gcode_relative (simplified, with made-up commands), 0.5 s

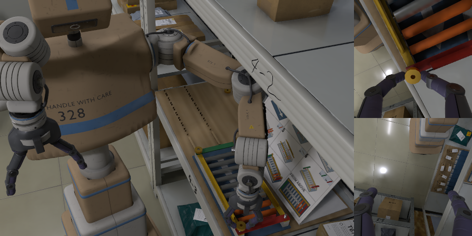R 368 -180 453, 0 0 -100, 0 100 0, 126, tips 0 -74 146, 0 74 147. L 463 292 77, 0 0 -100, 54 84 0, 23, tips 0 20 146, 0 -20 146. Base. Camera 958 -198 1046, -68 37 -64, 48 88 0

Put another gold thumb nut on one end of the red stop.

T2 G91 G1 X0.3 Y0.1 Z-7.8 A0.0 B0.0 C0.0 S8.5
